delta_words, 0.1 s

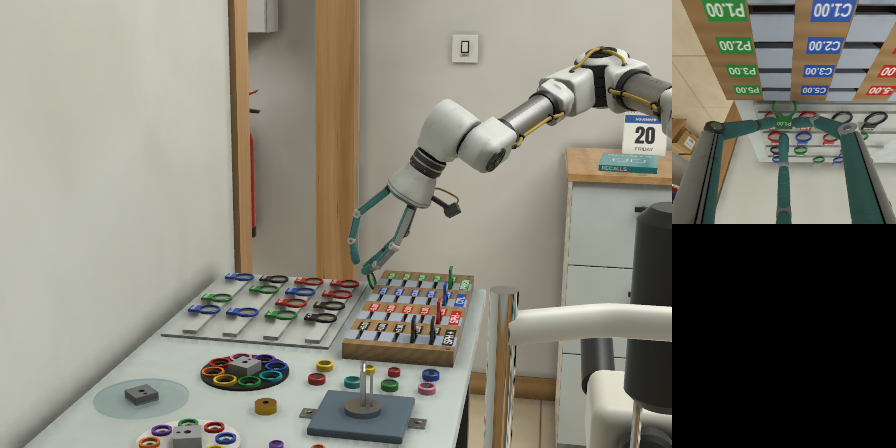R 50 480 1657, -50 86 11, -60 -25 -76, 21, tips 0 -19 199, 16 10 199, -12 7 198. Base. Camera 542, 0 24 97, 100 0 0

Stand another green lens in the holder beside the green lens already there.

R right 20 up 8 near 6 tipnear 3 tipright 13 close 15t500504499i496495498m500500500 B500500500
